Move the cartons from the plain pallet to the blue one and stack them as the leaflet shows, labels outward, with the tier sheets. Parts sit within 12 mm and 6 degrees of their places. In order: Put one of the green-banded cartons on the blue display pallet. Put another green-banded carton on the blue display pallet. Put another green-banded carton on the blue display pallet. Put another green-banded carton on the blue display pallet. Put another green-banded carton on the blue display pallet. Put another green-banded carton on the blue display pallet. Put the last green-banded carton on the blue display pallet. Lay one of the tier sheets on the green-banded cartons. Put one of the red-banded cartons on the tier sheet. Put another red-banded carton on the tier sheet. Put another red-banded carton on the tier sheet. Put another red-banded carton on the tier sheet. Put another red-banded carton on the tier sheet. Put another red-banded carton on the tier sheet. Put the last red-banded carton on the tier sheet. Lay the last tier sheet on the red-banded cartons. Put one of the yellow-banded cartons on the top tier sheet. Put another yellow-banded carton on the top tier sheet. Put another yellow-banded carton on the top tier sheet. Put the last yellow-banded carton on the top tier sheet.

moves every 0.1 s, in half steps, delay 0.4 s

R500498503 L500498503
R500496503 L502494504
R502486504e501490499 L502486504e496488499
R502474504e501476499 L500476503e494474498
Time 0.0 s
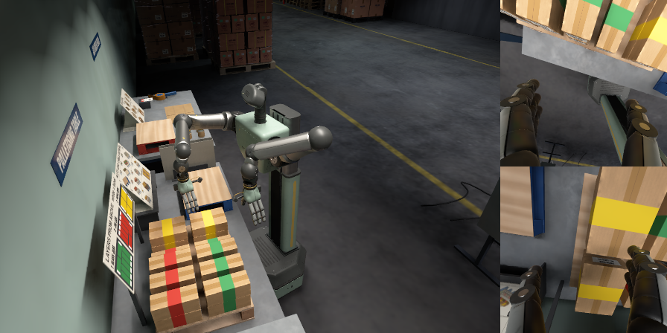C533 R405769579500600500550500414126t500425645i523574647m500574647r477574647e399686651 L490748533500600500450500587126t500576645i523426647m500426647r477426647e563652532

R500462503e500464497 L501464501e494462498
R502454504e501458496 L503454503e497456500
R503448503e503454497 L502446504e499454501
R501448501e503454497 L500446503e499454501
R500452503e503456497 L500452503e496456499
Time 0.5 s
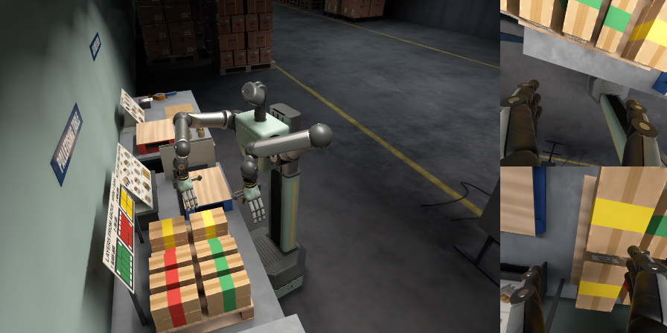C533 R405765580500600500550500414126t500425645i523574647m500574647r477574647e399683651 L489745533500600500450500587126t500576645i523426647m500426647r477426647e563650532

R500460503e500462497 L502458504e496458499
R500458503e500460497 L500458503e496458499
R502456504e501460499 L500456503e496458499
R502454504e501458499 L500454503e496458499
R500460503e501462496 L503458503e496460499
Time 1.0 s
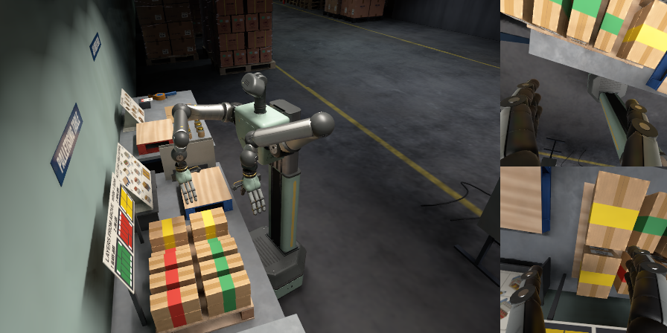C533 R405752580500600500550500414126t500425645i523574647m500574647r477574647e399671651 L490731533500600500450500587126t500576645i523426647m500426647r477426647e563638533

R500460503e501462496 L503460503e496460499
R501460501e501462496 L500460503e494458498
R501456501e501458499 L500456503e494456498
R502456504e501458499 L500456503e496456499
R502460504e501462499 L502460504e496460499
